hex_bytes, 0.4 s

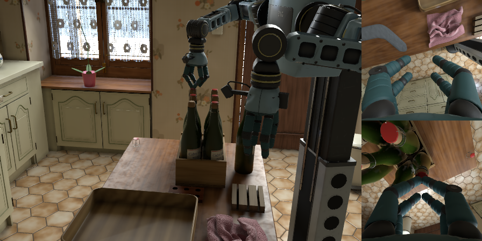R 66 390 1508, -1 100 0, -83 0 56, 0, tips 19 -7 129, 19 7 129, -19 7 131, -19 -9 130. L 175 330 760, 0 100 0, 40 0 92, 38, tips 19 27 131, 19 -27 131, -19 -27 131, -19 26 131. Base. Camera 724, 0 34 94, 100 -1 0

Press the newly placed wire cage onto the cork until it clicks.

7F97F187A800800800FFA7FE86F7C080073D7A780073F79D8008BF7A77E98017FE800800800A87800800800800800800800800800800800800800800800
